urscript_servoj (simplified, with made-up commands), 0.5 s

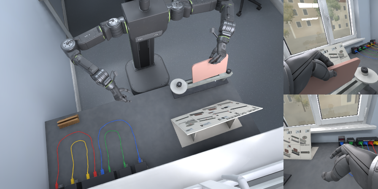R joints 98 81 -96 116 91 -35 63, 521 -248 202, 13 72 -68, 98 -18 0, 31, tips 13 9 104, 13 69 105, 5 37 62, -8 34 56, -18 33 50. L joints 94 89 -80 120 104 -36 26, 485 265 270, 22 -58 -78, -92 13 -36, 4, tips 12 -28 105, 18 -44 106, 3 -44 105, -11 -43 102, -24 -41 92. Torso joints 598. Base. Camera 914 -230 1135, -38 5 -92, 29 96 -6
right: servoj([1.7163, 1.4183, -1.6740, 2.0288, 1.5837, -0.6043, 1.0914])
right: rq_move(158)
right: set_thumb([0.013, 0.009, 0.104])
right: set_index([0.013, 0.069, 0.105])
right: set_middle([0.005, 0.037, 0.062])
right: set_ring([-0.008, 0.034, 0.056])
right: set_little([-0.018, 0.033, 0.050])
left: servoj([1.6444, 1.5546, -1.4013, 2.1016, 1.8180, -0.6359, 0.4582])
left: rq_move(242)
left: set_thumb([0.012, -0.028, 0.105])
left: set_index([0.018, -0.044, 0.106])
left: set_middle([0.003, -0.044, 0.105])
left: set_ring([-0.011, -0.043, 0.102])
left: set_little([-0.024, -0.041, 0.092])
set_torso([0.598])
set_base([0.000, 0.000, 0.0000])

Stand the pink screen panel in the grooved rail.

right: set_index([0.012, 0.069, 0.105])
right: set_middle([0.005, 0.037, 0.063])
right: set_ring([-0.008, 0.034, 0.055])
right: set_little([-0.018, 0.033, 0.049])
left: servoj([1.6483, 1.5189, -1.3914, 2.0588, 1.8456, -0.6999, 0.4783])
left: rq_move(255)
left: set_thumb([0.012, -0.064, 0.087])
left: set_index([0.015, -0.018, 0.091])
left: set_middle([0.004, -0.037, 0.101])
left: set_ring([-0.010, -0.040, 0.100])
left: set_little([-0.023, -0.040, 0.091])
set_base([0.000, 0.000, -0.0001])
